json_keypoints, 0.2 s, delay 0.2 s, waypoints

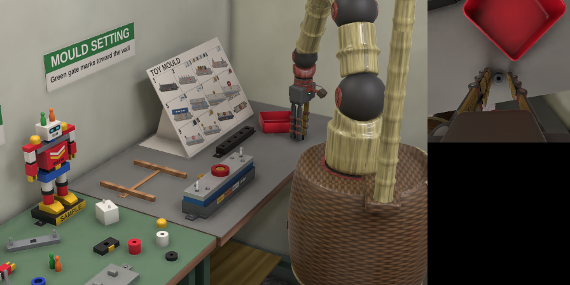R 191 -586 27, 0 0 -100, -52 -85 0, 38. Base. Camera 149 1698 1017, 14 -90 -42, -99 -15 0
{"arm": {"points": [190.4, -585.4, 147.0, 206.1, -561.0, 27.0, 175.9, -610.4, 27.0]}, "base": [0.0, 0.0, 0.000]}

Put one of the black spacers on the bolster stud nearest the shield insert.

{"arm": {"points": [191.7, -586.4, 142.4, 200.4, -571.5, 22.4, 182.5, -600.3, 22.3]}, "base": [0.1, -0.4, 0.000]}
